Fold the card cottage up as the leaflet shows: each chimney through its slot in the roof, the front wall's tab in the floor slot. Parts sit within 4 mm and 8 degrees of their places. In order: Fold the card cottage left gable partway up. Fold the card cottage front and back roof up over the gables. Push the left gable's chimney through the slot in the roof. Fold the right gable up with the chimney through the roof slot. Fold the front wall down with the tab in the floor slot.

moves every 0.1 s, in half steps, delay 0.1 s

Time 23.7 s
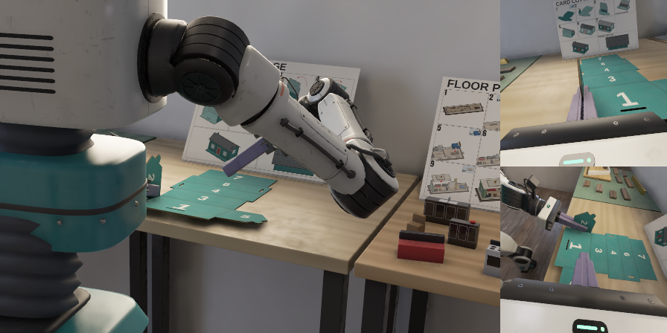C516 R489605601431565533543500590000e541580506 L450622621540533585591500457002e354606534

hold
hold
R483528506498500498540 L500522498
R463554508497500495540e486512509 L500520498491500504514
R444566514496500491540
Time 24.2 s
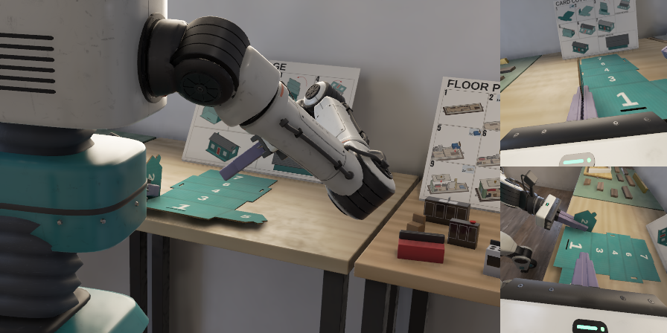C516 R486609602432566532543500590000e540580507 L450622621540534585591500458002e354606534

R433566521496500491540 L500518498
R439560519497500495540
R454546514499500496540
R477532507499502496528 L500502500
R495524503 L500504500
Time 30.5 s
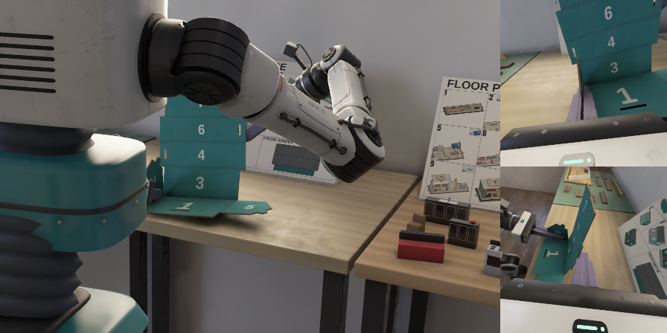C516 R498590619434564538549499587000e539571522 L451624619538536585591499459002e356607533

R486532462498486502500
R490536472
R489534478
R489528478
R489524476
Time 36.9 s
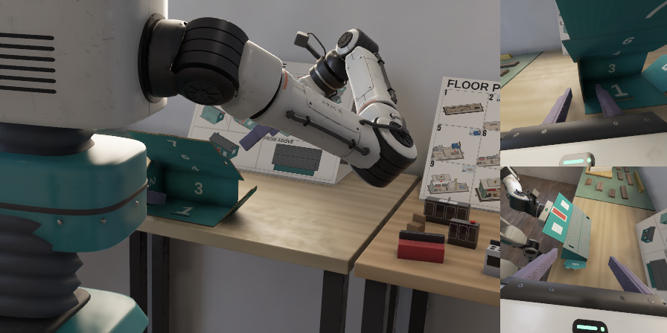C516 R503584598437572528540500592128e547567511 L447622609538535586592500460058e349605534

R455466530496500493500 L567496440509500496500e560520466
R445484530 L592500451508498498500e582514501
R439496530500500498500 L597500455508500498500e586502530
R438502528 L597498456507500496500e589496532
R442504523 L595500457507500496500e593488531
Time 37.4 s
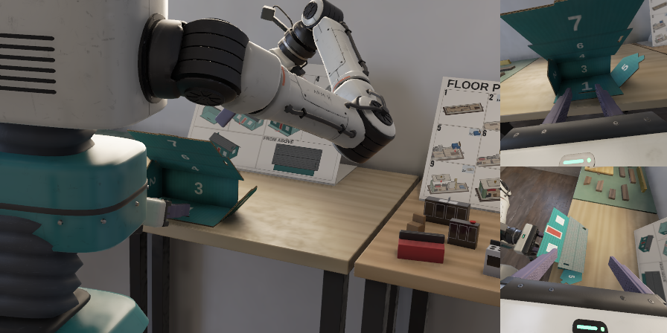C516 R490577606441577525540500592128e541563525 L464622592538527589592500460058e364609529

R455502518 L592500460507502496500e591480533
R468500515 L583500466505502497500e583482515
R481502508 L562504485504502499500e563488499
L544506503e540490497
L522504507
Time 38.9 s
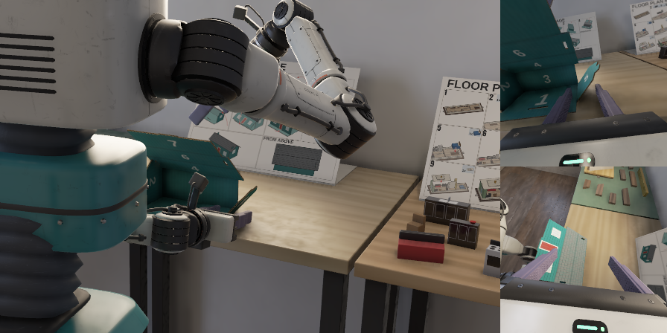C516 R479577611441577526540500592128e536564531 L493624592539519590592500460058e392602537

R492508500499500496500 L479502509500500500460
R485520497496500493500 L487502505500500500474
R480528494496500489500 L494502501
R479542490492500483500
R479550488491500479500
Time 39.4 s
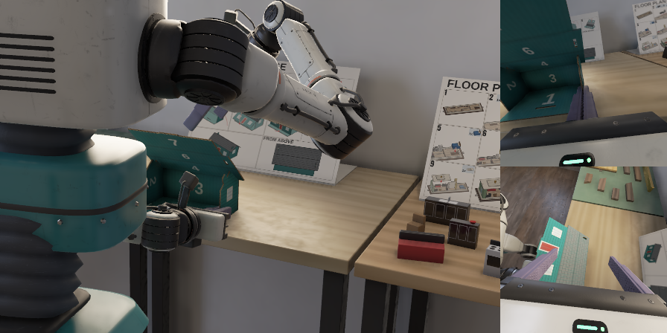C516 R476581610446580524540500592128e534564532 L489624594540519590592500460002e388603538

R479558486491500477500
R482564483491500477500
R488566484489500476500
R494564489489500476500
R497556495493500479500
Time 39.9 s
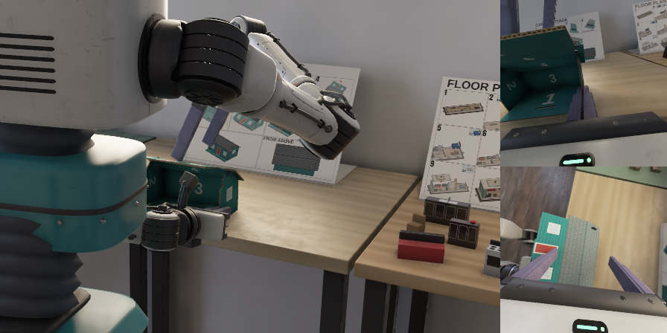C516 R471597606464592515540500592128e529565536 L489624594539519590592500460002e388603538

R497546497497500484500
R497532497496500491500
R500522498
R500512500
Re506496499
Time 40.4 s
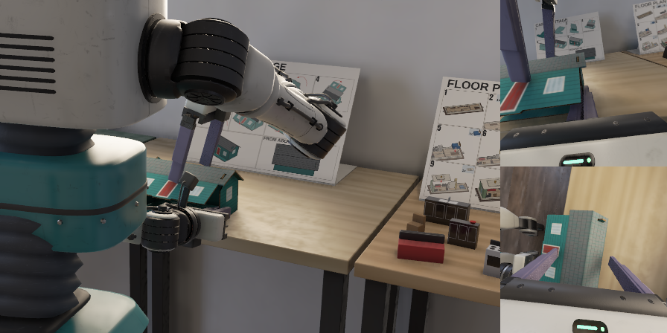C516 R470607605476597510540501592128e525567539 L489624594539519590592500460002e388603538

hold
hold
L500502500498500500511
hold
hold
hold
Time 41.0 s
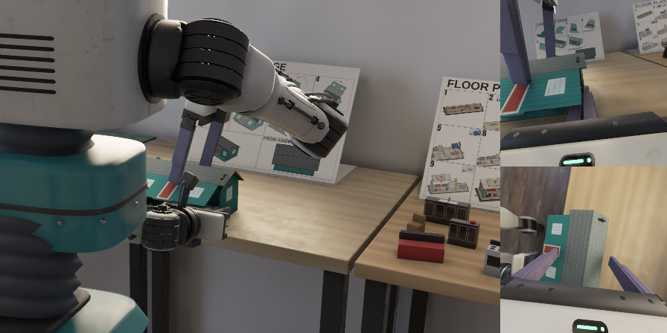C516 R470608605476597510540501592128e526566539 L489624594539519590592500460002e388603538

hold
L500502500500500500500
Le502496508
Le504492520
Le504488528
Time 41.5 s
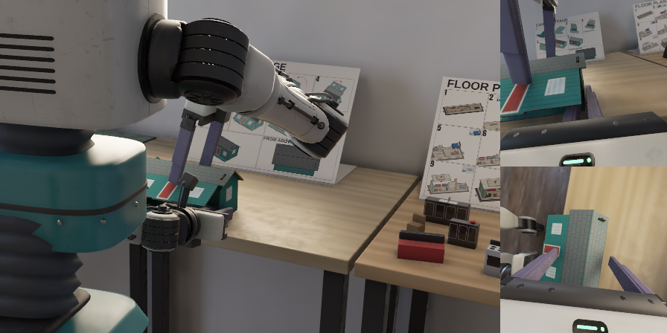C516 R470608605476597510540501592128e526566539 L489624594539519590592500460013e388603539

L500502498e504486526
L492500483e495500503
L487496466
L487494458
L495492456
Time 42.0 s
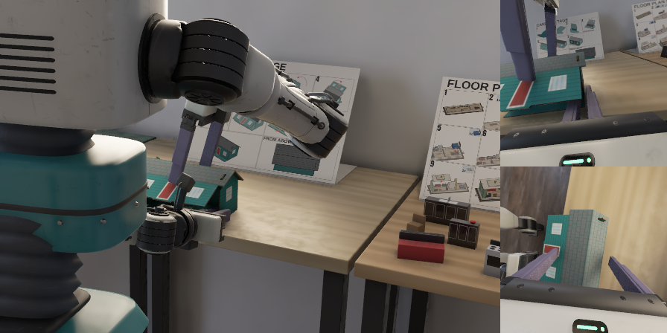C516 R470608605476597510540501592128e526566539 L487624590539519590592500460013e387602541

L515494464496500501500
L533494474494500501500
R500514502 L530490485
R500526502 L517484492498500500500
R500538498 L505472497
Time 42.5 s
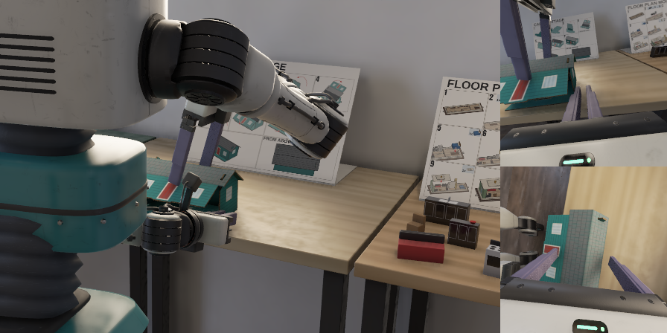C516 R470609605476597510540501592128e526566538 L491622581539522589592500460013e391603536

R499544496 L502460498
R499544494 L498452498502500500500e503494512
R499540496502500498490 L494448499504500499511
R500530500 L486454503
R504516507502502500474 L480460511
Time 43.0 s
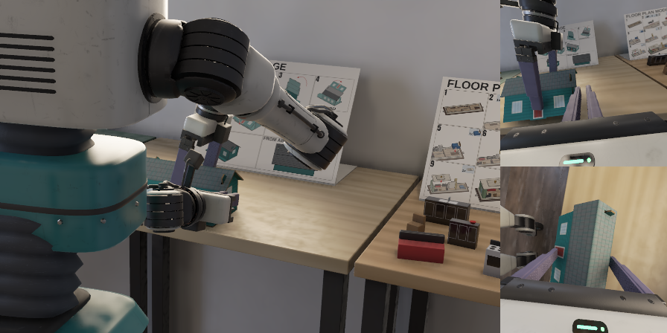C516 R469619604476597509540501592128e525571536 L491611581539521589592500460013e392602538

R504506511 L478468519
R507506515500500500490 L479478525
R508506517500500500490 L488490531
R507506513502500500490 L499496535
R504506507502500500490 L507500531e504492518
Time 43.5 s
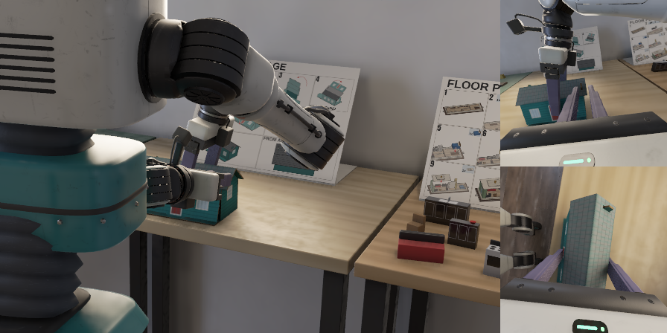C516 R471620607476597510540501592101e524570537 L486603586539521590592500460024e387601542

R503506505502500500490 L508502527e505492515
R503506505504500499490 L506502517e504494507
R503506503504500499490
R502506502504500499490
R502506502
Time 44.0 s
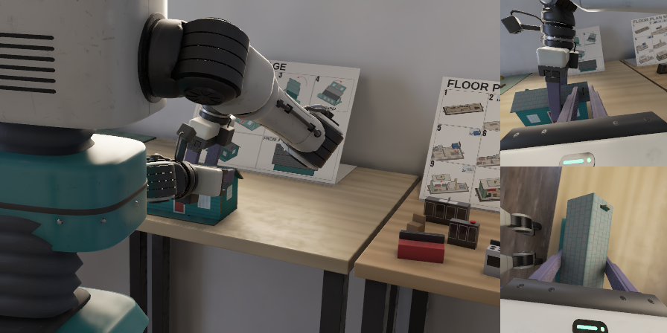C516 R471620607476597509540501592091e524570537 L487603592539521590592500460024e388600545

R502506502502500498497 L500502500
R502508502 L502510500
L500518500
R502510502504500499500 L500522500
R502510502503500497500 L500524502
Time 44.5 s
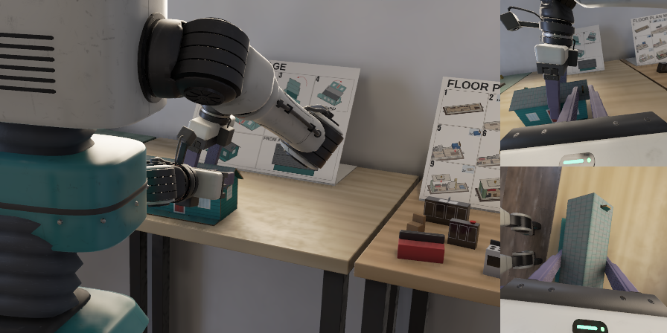C516 R471620607476597510540500592091e524570537 L487605591539521590592500460024e388600545

R502510502503502497500 L500532502
R500512502503502497500 L500536502
L500538502
R500510500502500500500
hold
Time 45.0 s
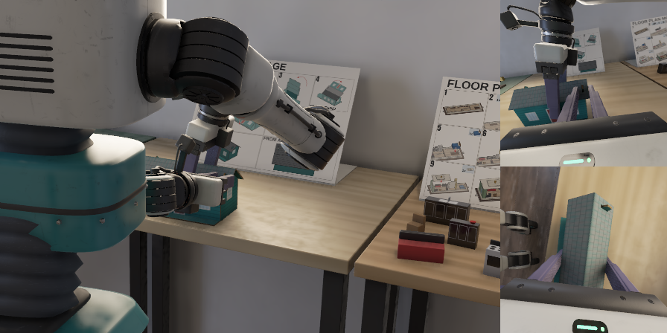C516 R471621608478597513540497592092e525571536 L488606591539517591592500460025e388600544

hold
R500506500498500500526 L498510500
R500504500495500503500 L497488495
L495478477e504500499
R500494500 L497478458496502499536
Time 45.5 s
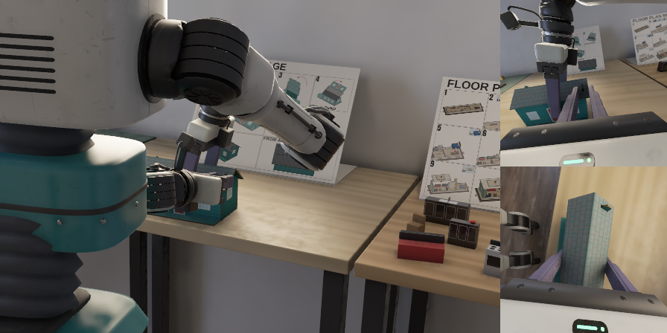C516 R471621607476597510539500592100e524571537 L487605591539520590592501460024e387601544

R500464500503502505500 L505488456498508500500
R502434502504502511500 L512496463498514500500
R506410499508500517500 L518498468498518500500
R509396496509500523500e536474486 L522498469498520500500
R519396492510500527500 L526498470498522502500
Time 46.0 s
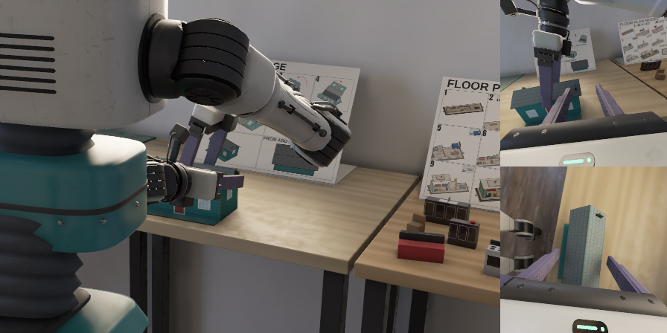C516 R472608607469594514540500592118e528568536 L489602580547522585587500451060e386602543

R525406491513500530500 L524498470498522502500
R523432491509498525500 L519498475498518500500
R517454492506498517500 L513500483498512500500
R507478496504500509500 L507502492
R502494500 L502500500500502500500
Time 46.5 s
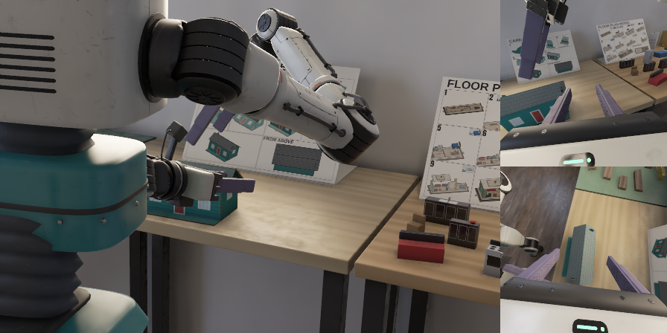C516 R477586605449583522540500592118e537565529 L495601573561524575578500437060e384601545

hold
hold
hold
hold
hold
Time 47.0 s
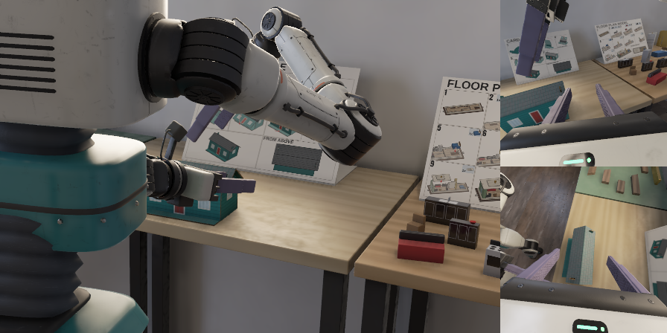C516 R477585605448582523540499592118e538565528 L495601573562524575577500436060e383601545

hold
hold
hold
hold
hold
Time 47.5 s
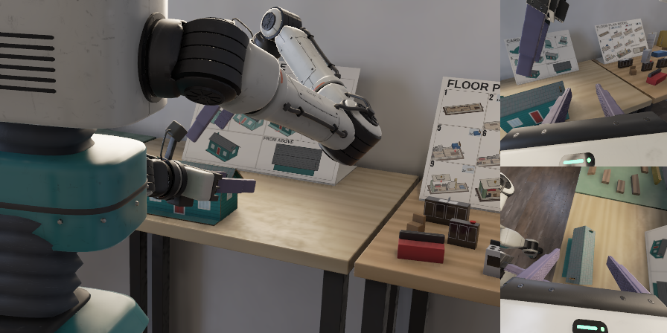C516 R477585605448582523540499592118e537565528 L495601573562524575577500436060e383601545

done
